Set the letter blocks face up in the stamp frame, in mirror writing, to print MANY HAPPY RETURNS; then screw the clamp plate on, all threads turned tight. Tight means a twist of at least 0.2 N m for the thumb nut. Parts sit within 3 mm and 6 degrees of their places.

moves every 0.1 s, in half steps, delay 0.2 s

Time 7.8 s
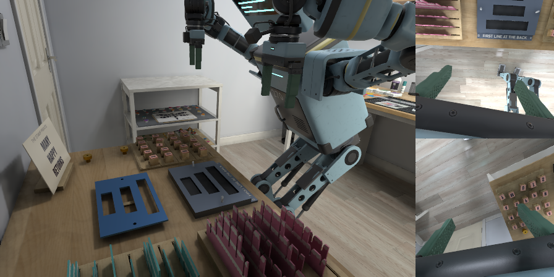C522 R490534514500600499524499403110e506496587 L543540407500600501477499597110e617505396

hold
B501501501
B503505503
B506510505
B508515508
B511519511
B514523514
B516527516
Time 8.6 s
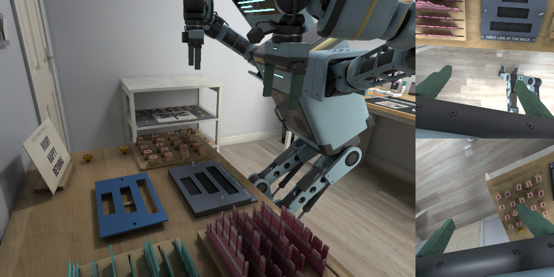C522 R489534508500600499525499403110e504496582 L544540401500600500476500597110e618505392

B517531517
B518533519
B520535520
B521537521
B521537521
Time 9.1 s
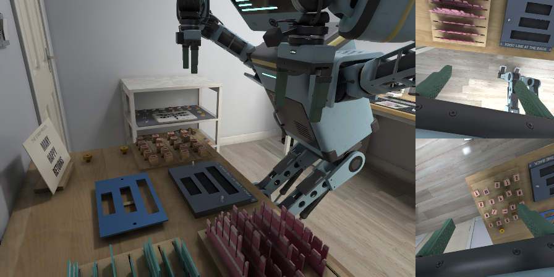C522 R486534483500600499531499405110e497496558 L548540380500600501470499595110e622505375

B521537521
B521537521
B520536520
B519533519
B517531518
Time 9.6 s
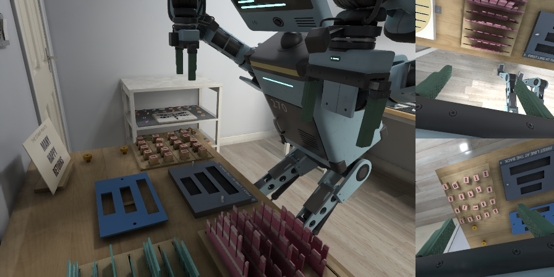C522 R485534447500600499539499408110e489496520 L556540350500600501461499592110e631505350

B516528516
B514524514
B512520512
B509516509
B506511506
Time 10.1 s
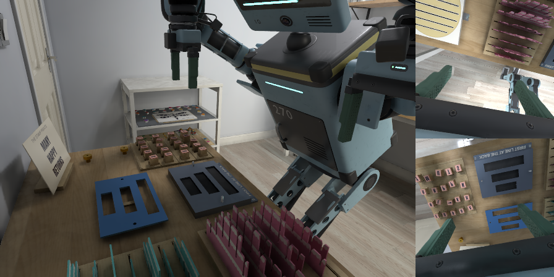C522 R487534422500600499545500411110e486496496 L563540330500600501456499590110e638505335

B503506504
hold
hold
hold
hold
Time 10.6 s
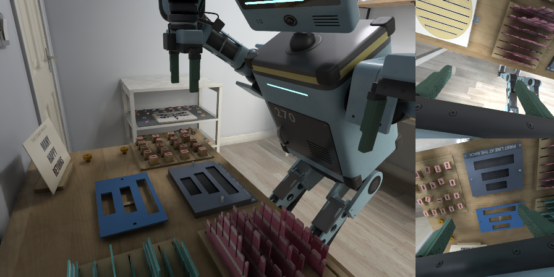C522 R487534416500600499546499411110e485496491 L565540325500600501454499589110e639505332

hold
R495508509500516500500
R490516520500530500500
R486520526500536500500
R485520525500536500500
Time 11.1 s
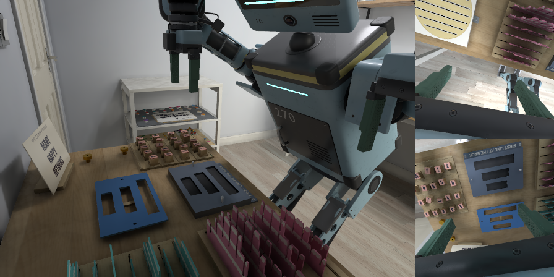C522 R487535416500600499542499409110e485496492 L565540325500600501454499589110e639505332

R489520523500536500500
R489520523500536500500
R487520524500536500500
R487520524500536500500e497498526
R487520524502534499500e498496525
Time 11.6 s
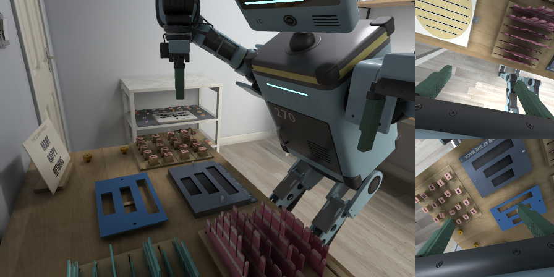C522 R483541424499600499506499400110e482498501 L565540325500600501454499589110e639505332

R489518523500534500500
R487518524500536500500
R487520524500536500500
R487520524500536500500
R487520524502536499500
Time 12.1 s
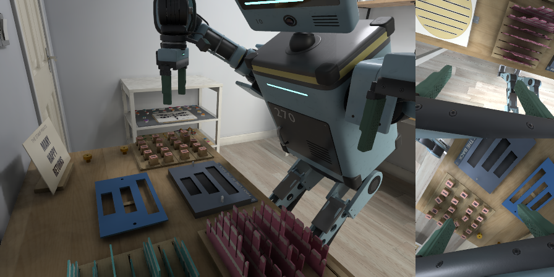C522 R479546430500600499472499404110e481498508 L565540325500600501454499589110e639505332

R487518524502536499500
R489520523500534500500
R487520524500534500500e500498524
R488520526500536500500
R487518524500536500500
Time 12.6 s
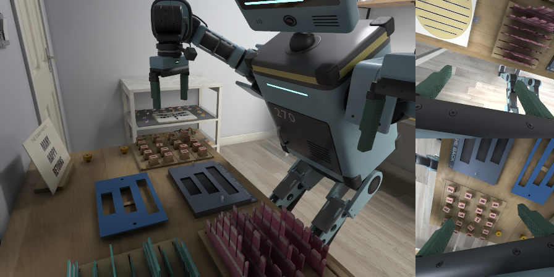C522 R476552437500600500442500419110e480499514 L565540325500600501454499589110e639505332

R487518524501536502500e493514523
R487520524501536502500e490522520
R489520523500534500500e491520519
R489518523500534500500e497510521
R490516520500532500500
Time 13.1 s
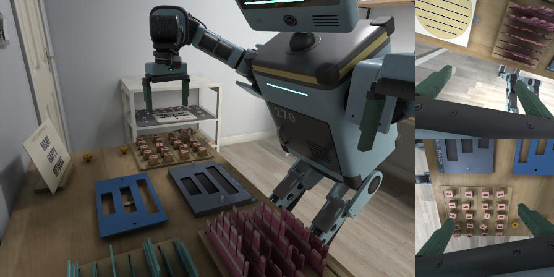C522 R473557443499600500420500440110e478502519 L565540325500600501454499589110e639505332

R493510512500520500500
hold
hold
R500500500
hold
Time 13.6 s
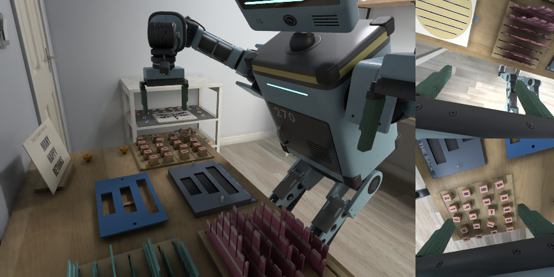C522 R470560447500600500409500459110e478503523 L565540325500600501454499589110e639505332

L500500500500498500500
L503500496500496500500
L504498494501490502500
L507498490500486504500
L509500487500482504500
L510500484502476504500
L511500481503470505500
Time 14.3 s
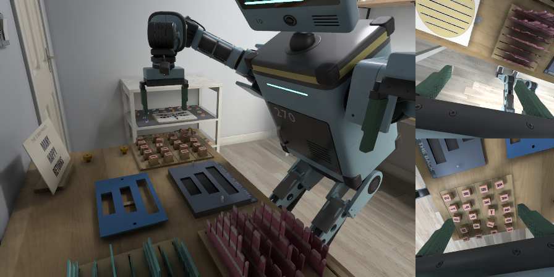C522 R470560447500600500409500459110e478503523 L566540323498600501447498585110e641507332

L514500478503466507500e518518500
L515502475503462507500
L515502475503458507500
L513504476506456508500
L512506474508454507500e514534496
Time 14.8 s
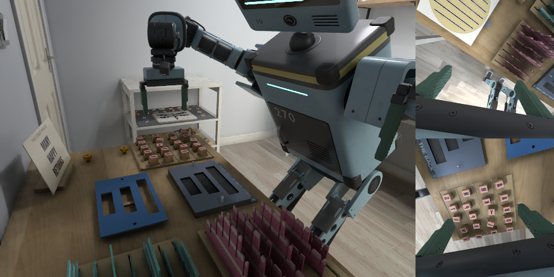C522 R470560447500600500409500459110e478503523 L570540317492600502423492564110e645513332

L511508473509450509500e512532497
L510512473511446508500e509536496
L506514475512446507500e503544492
L502514477514446507500e498548490
L496516478515444508500e493544490
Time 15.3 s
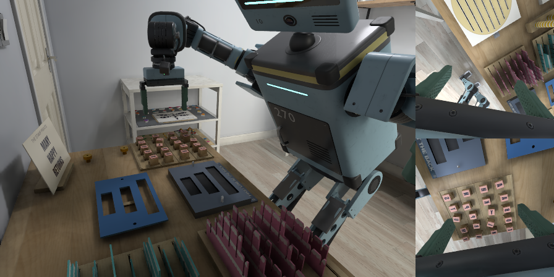C522 R470560447500600500409500459110e478503523 L573542310482598504404482521110e648524330

L491518480519442507500e487544491
L485516483520442506500e484542490
Re500500500 L480516485520442504500e477542489
L472514487520444504500e469542486
L463510491521446501500e460538486
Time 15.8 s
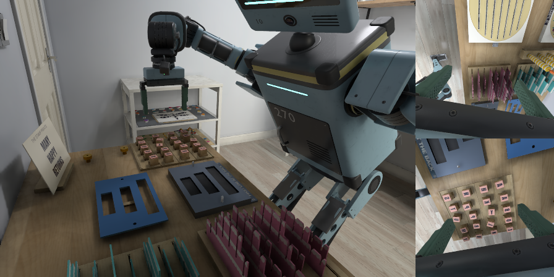C522 R470560447500600500409500459110e478503523 L570546305472596508409477465110e644536327

L457508494522446501500e454532486
L448504498522448499500e449522486
L441504506521454497500e443518487
L433502512519464498500e437514488
L425502520516476497500e431510490
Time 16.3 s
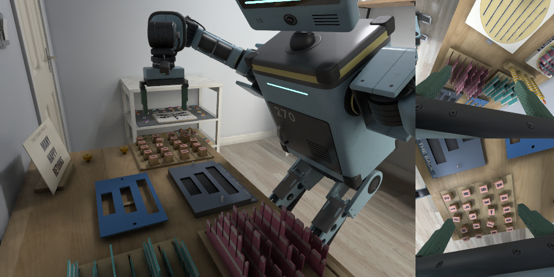C522 R470560447500600500409500459110e478503523 L560548303467594512435486425110e634543324

L421502528513488494500e426502493
L416502537508502494500e422490494
L417504544504514494500e424484498
L420504546499524494500e426480502
L425502548497528493500e427476505
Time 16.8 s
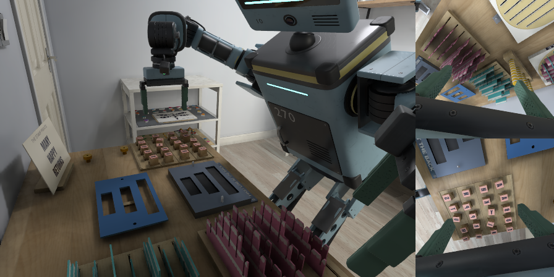C522 R470560447500600500409500459110e478503523 L540549309469593519449501414110e614544321

L434498548495530494500e437468507
L440496546493530494500e441466510
L445494543490528493500e444464513
L451492541490526493500e450462515
L457488536489522494500e452460516
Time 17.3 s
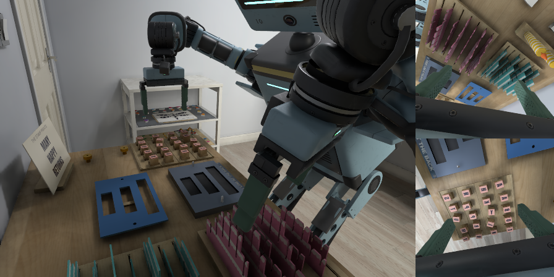C522 R470560447500600500409500459110e478503523 L520549322481596522429502429110e595537323

L463488530488520493500e459460517
Re502496499 L468488526488518493500e463460520
L471486523489516494500e469462519
L478486519489514494500e471466518
L481482516487514495500e475464518
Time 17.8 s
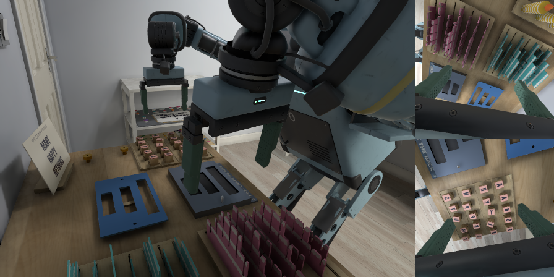C522 R470560447500600500409500459110e478503523 L508546332493599514415501447110e581524328

L484486512489512496500e479470516
L485486511489508496500e485474516
L490488507491506495500e487474515
L492490506492506497500e490480511
L493492503495504498500e495486509
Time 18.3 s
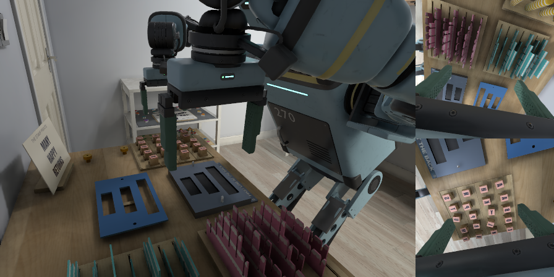C522 R470560447500600500409500459110e478503523 L504543335498600505410500455110e576517332

L495494503497502499500
L498498501497502499500
L500498500
hold
hold
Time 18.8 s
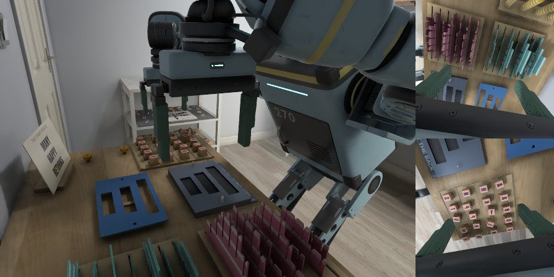C522 R470560447500600500409500459110e478503523 L502541336500600500409500459110e574513334

hold
R498512505500484500460
R494524511500470500460
R491528513499464498460
R491528513499464498460
